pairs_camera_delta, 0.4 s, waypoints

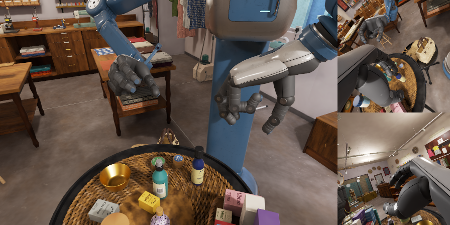R -68 -70 588, 49 61 -62, -67 -20 -72, 56, tips 22 28 177, 34 105 178, 9 105 178, -14 57 94, -30 55 85. L 189 18 489, 2 86 51, 82 29 -50, 56, tips 21 -28 177, 33 -105 178, 9 -105 178, -14 -57 94, -30 -56 85. Camera 1536, -2 -86 -51

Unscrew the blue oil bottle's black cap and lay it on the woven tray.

R: position x=+44 y=+40 z=+6 rotation rx=-5.2 ry=+20.3 rz=-2.3 grip=-1 thumb thumb_x=+0 thumb_y=+0 thumb_z=+0 index index_x=+0 index_y=+0 index_z=-1 middle middle_x=+0 middle_y=+0 middle_z=+0 ring ring_x=+0 ring_y=+0 ring_z=+1 little little_x=+0 little_y=-1 little_z=+0 | L: position x=-44 y=+0 z=+11 rotation rx=+0.7 ry=+24.0 rz=+14.6 thumb thumb_x=+0 thumb_y=+0 thumb_z=+0 index index_x=+0 index_y=+0 index_z=+0 middle middle_x=+0 middle_y=+0 middle_z=+0 ring ring_x=+0 ring_y=+0 ring_z=+0 little little_x=+0 little_y=+0 little_z=+1
